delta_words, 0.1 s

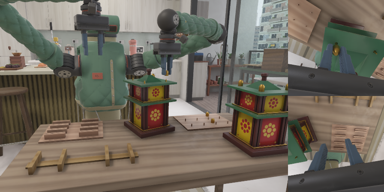R -181 7 747, 0 100 0, -87 0 -49, 40. L 96 92 873, 0 100 0, -87 0 -49, 16. Camera 1115, 0 22 98, 100 -1 0

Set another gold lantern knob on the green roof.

R left 1 tipaway 0 L down 6 near 1 tipaway 0 close 16
